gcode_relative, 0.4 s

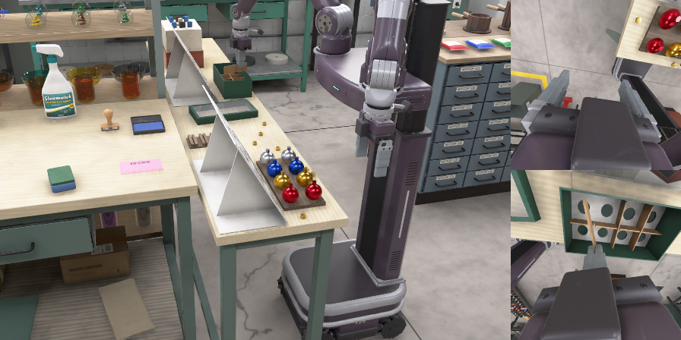R 293 -594 127, -1 -1 -100, 31 -95 1, 1. L 239 498 226, 0 0 -100, 0 -100 0, 94. Base. Camera 834 1522 841, -24 -84 -49, -96 27 2

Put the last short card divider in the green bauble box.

T1 G91 G1 X0.5 Y1.3 Z-27.1 A0.3 B-0.2 C-8.5 S0.3
T2 G91 G1 X0.1 Y0.0 Z0.0
